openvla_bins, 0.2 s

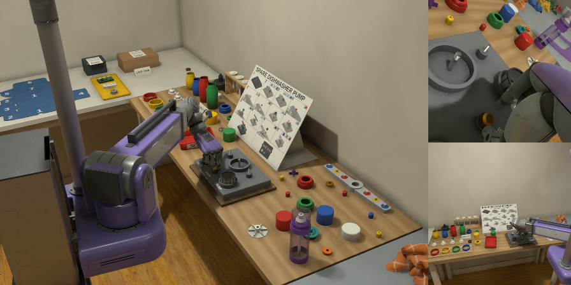R 1 82 1743, 4 87 49, 68 34 -65, 10, tips 15 27 122, 15 68 123, 6 36 82, -9 31 77, -18 32 68. Base. Camera 1856, -5 -86 -50

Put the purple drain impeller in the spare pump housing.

126 97 111 127 112 119 25 128 128 128 128 128 128 128 128 128 128 127 129 128 128 129 128 128 128
